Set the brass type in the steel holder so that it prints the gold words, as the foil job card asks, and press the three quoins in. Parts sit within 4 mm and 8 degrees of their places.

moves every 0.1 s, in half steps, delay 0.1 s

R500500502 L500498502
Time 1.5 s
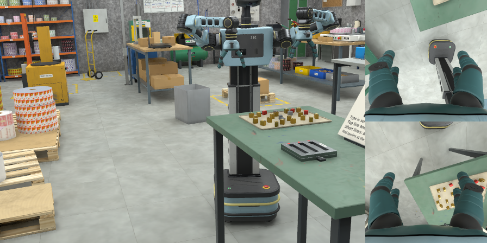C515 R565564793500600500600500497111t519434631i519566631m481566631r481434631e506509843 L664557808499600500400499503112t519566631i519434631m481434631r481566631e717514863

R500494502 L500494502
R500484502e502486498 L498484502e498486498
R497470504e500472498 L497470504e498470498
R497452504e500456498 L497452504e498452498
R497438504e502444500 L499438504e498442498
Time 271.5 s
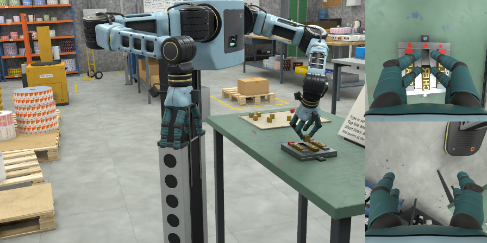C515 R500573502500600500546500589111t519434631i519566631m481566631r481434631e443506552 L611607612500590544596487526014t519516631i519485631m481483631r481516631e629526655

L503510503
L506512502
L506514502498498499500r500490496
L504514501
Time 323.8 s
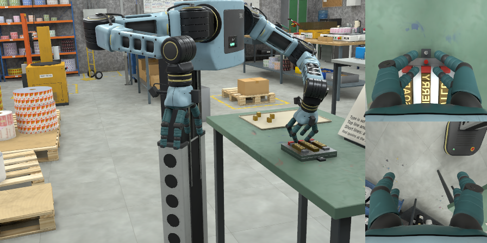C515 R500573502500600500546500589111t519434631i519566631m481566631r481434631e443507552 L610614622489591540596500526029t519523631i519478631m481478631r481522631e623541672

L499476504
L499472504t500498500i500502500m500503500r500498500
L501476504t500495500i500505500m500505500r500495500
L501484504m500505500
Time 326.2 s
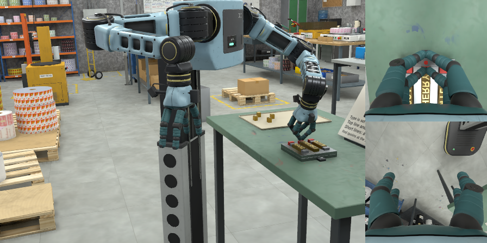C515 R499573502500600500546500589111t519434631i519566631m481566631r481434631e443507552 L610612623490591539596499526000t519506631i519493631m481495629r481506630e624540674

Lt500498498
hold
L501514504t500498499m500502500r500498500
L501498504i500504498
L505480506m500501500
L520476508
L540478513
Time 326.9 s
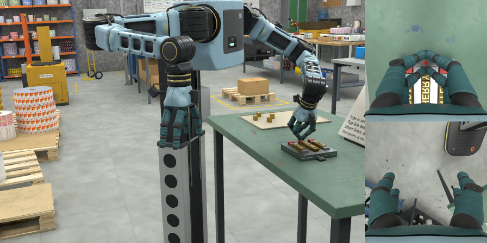C515 R500573502500600500546500589111t519434631i519566631m481566631r481434631e443507552 L610612623489591540596500526000t519506631i519493631m481494630r481507630e624541674

L554488515
L556496515
L543506511
L525512508t500498499m500503499
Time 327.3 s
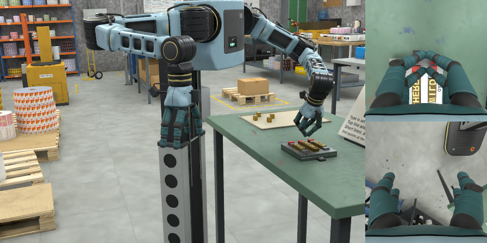C515 R500573502500600500546500589111t519434631i519566631m481566631r481434631e443507552 L617609625489591540596500526000t519506631i519493631m481494630r481507630e625538676

L510516503
L501518503
L499516504
L498516506r500497499
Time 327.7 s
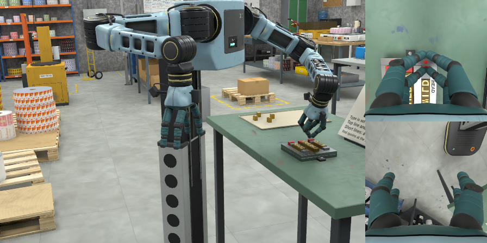C515 R500573502500600500546500589111t519434631i519566631m481566631r481434631e443507552 L620612625489591540596500526000t519506631i519493631m481494630r481507630e625538676

L498516506i500503498
L498520506
hold
hold
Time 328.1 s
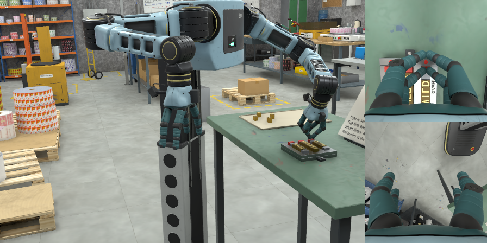C515 R500573502500600500546500589111t519434631i519566631m481566631r481434631e443507552 L620612625490591540596499526000t519506631i519493630m481494630r481507630e625538676

hold
L500498506
L496480505
L477476499
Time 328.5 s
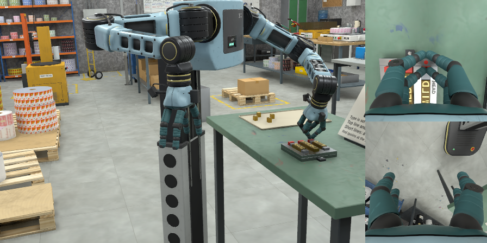C515 R500573502500600500546500589111t519434631i519566631m481566631r481434631e443507552 L620612626490591539596499526000t519506631i519493630m481494630r481507630e625538676

L455478490
L424488483e495510475
L403496476m500504499r500497499
L403500474
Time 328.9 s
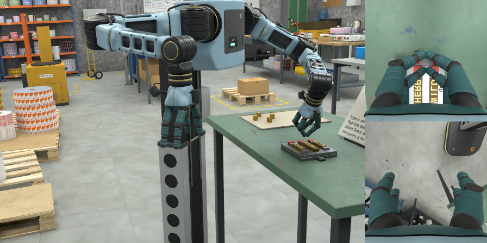C515 R500573502500600500546500589111t519434631i519566631m481566631r481434631e443507552 L613609624489591540596500526000t519506631i519493630m481494630r481507630e625539675

L417502478
L446506485500500500500
L470512495
L487516500
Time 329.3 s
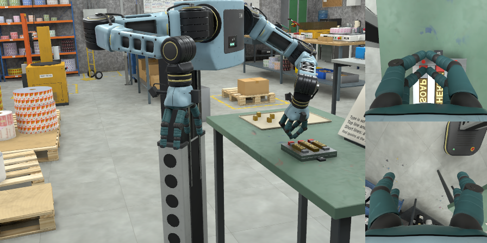C515 R500573502500600500546500589111t519434631i519566631m481566631r481434631e443507552 L600610620490591541597499526000t519506631i519493630m481494630r481507630e623542671

L497518503
L499516504
L501514504
L500516506
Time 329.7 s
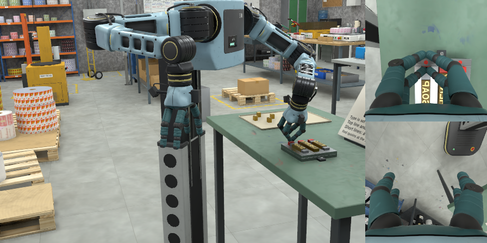C515 R500573502500600500546500589111t519434631i519566631m481566631r481434631e443507552 L599612620490591540597499526000t519506631i519493630m481494630r481507630e622543670

L500520506r500496499
L500520506
hold
hold
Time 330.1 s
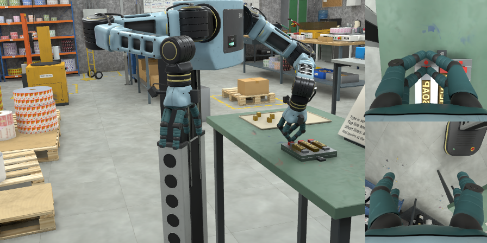C515 R499573502500600500546500589111t519434631i519566631m481566631r481434631e443507552 L599612620490591540597499526000t519506631i519493630m481495630r481508630e622543670

L500504506
L500488506
L502464507
L503438509t500499499i500503499m500502499r500497499
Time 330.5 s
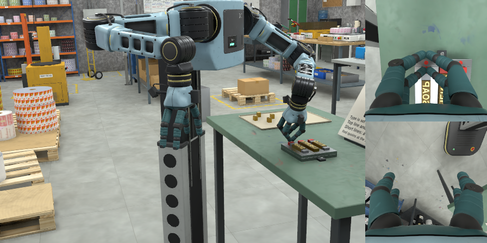C515 R500574502500600500546500589111t519434631i519566631m481566631r481434631e443507552 L599612620490591540597499526000t519506631i519493630m481494630r481507630e622543670

L509408526t500509502i500492502m500491502r500508502e533442521
L512390548t500530503i500472503m500470503r500529503e544412539
L520378571t500541501i500459501m500458501r500541501e546390560
L524374585t500533498i500465499m500465499r500535499e532390577
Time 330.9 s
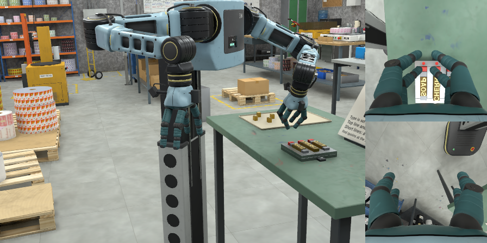C515 R500573502500600500546500589111t519434631i519566631m481566631r481434631e443507552 L601598624490591540597499526031t519525634i519478633m481478633r481522633e626536673

L527376594e519388594
L528382597i500491498r500509498e502398595
L525402589t500501500i500497499m500497499r500503499e490418593
L520426576
